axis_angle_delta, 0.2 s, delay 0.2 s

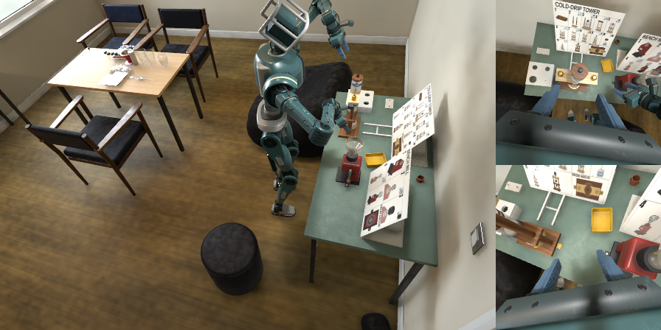R 384 -162 983, 47 17 -87, 34 -94 0, 67. L 377 106 1265, 46 -14 -88, -30 -95 0, 68. Base. Camera 149 -1460 2224, -17 63 -76, 99 11 -13

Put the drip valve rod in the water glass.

done
